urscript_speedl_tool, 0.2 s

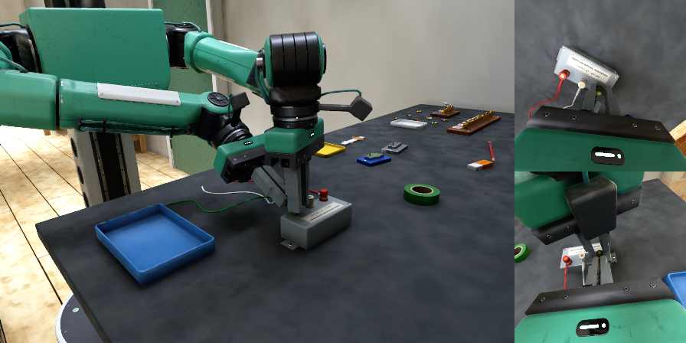R 31 241 525, 58 52 -63, -74 1 -67, 3. L 54 238 501, 3 100 -2, -50 0 -87, 17. Camera 301, -1 35 94, 100 4 0

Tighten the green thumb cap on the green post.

speedl(in_tool([0.000, 0.000, 0.000, 0.00, 0.00, 0.00]), a=5) # right
rq_move(255) # right
speedl(in_tool([0.002, -0.001, -0.001, 0.00, -0.01, -0.05]), a=5) # left
rq_move(234) # left
